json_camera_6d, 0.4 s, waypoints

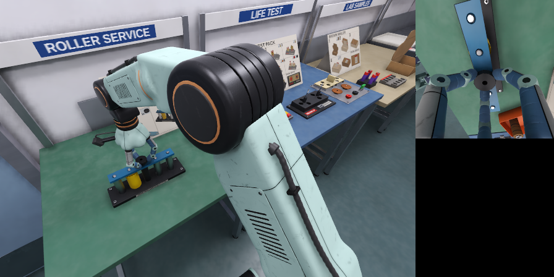R -219 70 636, 0 73 68, 14 -67 72, 30, tips 0 -23 146, 20 12 146, -20 12 146. Base. Camera 605, 0 -73 -68
{"arm": {"position": [-0.219, 0.070, 0.636], "rotation": [-0.990, -0.093, 0.106, 0.141, -0.675, 0.724], "gripper": 0.030, "thumb": [0.000, -0.023, 0.146], "index": [0.020, 0.012, 0.146], "middle": [-0.020, 0.012, 0.146]}, "base": [0.000, 0.000, 0.000]}

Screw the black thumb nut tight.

{"arm": {"position": [-0.219, 0.070, 0.635], "rotation": [-0.515, -0.585, 0.627, 0.857, -0.355, 0.372], "gripper": 0.015, "thumb": [0.000, -0.010, 0.141], "index": [0.005, 0.003, 0.139], "middle": [-0.005, 0.003, 0.139]}, "base": [0.000, 0.000, 0.000]}
